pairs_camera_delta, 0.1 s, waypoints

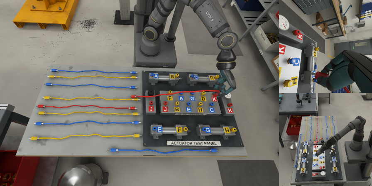R 342 4 575, -37 71 60, 67 65 -36, 1, tips 13 30 104, 13 50 105, 6 38 53. Base. Camera 1482, 5 -44 -89

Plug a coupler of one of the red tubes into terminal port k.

position x=+46 y=-25 z=+37 rotation rx=-5.1 ry=-8.9 rz=-5.6 grip=-1 thumb thumb_x=+3 thumb_y=+25 thumb_z=-12 index index_x=+5 index_y=-25 index_z=-13 middle middle_x=+0 middle_y=+0 middle_z=+0 | base forward=+0 left=+0 turn_left=+0.0
